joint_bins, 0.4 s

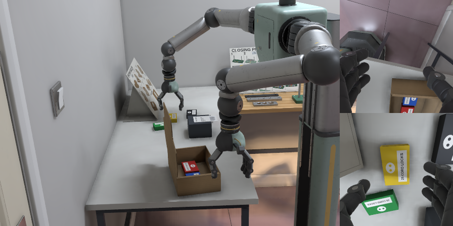R joints 93 70 -123 85 -59 4 -69, 465 -530 877, 0 1 -100, -100 9 0, 84, tips 0 -52 145, 23 50 147, 0 50 147, -23 49 147. L joints 96 78 -112 127 -76 -9 -40, 367 373 955, 0 0 -100, 100 5 0, 86, tips 0 52 145, 23 -50 147, 0 -51 147, -23 -51 147. Torso joints 823. Base. Camera 648 1520 1598, -8 -94 -34, -99 10 -6

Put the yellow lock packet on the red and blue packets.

127 128 128 126 129 129 126 171 128 128 128 128 128 128 128 128 128 128 128 128 128 128 128 128 128 128 128 174 128 128 128 128 128 128 128 128 128 128 128 128 128 128 128 128
